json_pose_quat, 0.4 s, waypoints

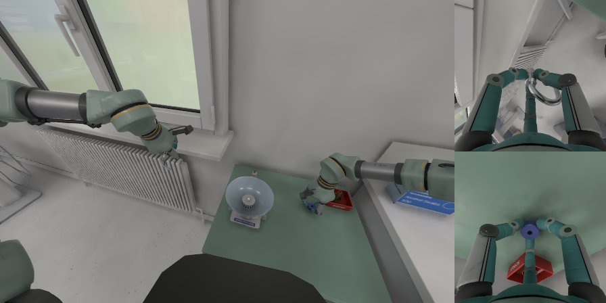R 536 -272 18, 0 0 -100, 100 -1 0, 26, tips 0 -21 147, 18 10 147, -20 11 147. L 487 287 280, 53 8 -85, -48 -79 -38, 14, tips 0 15 147, 13 -7 146, -13 -7 146. Base. Camera 111 17 609, 77 15 -62, 19 -98 0
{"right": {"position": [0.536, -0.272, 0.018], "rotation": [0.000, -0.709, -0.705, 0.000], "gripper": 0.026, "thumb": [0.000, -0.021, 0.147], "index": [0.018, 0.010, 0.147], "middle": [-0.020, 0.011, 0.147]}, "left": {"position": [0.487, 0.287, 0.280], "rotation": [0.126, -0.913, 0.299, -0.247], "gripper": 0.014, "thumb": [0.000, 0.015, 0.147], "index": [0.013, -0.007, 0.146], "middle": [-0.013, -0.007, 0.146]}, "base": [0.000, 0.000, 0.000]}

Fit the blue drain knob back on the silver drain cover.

{"right": {"position": [0.535, -0.265, 0.053], "gripper": 0.009, "thumb": [0.000, -0.006, 0.139], "index": [-0.001, -0.001, 0.135], "middle": [0.000, 0.000, 0.136]}, "left": {"gripper": 0.000, "thumb": [-0.002, -0.006, 0.135], "index": [-0.004, 0.005, 0.135], "middle": [0.008, 0.010, 0.130]}}
